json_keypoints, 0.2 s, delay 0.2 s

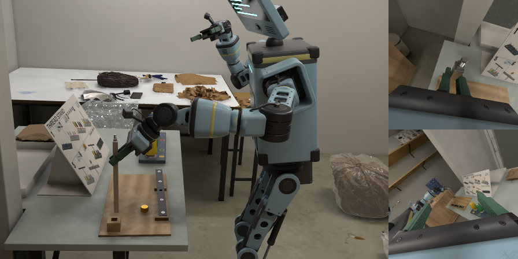R 325 -305 510, 48 87 -13, 77 -49 -41, 110. L 538 600 234, 72 11 -69, 15 -99 -1, 13. Base. Camera 268 1682 724, 3 -94 -33, -100 -5 5
{"right": {"points": [267.8, -409.4, 525.8, 274.8, -273.6, 536.6, 375.2, -336.7, 483.4]}, "left": {"points": [451.8, 586.4, 315.8, 540.6, 583.2, 233.4, 535.7, 616.2, 233.6]}, "base": [0.0, 0.0, 0.000]}

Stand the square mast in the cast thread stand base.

{"right": {"points": [267.4, -409.9, 525.8, 274.4, -274.0, 536.7, 374.8, -337.1, 483.4]}, "left": {"points": [433.1, 509.7, 329.6, 520.3, 495.9, 247.7, 521.2, 515.9, 247.8]}}
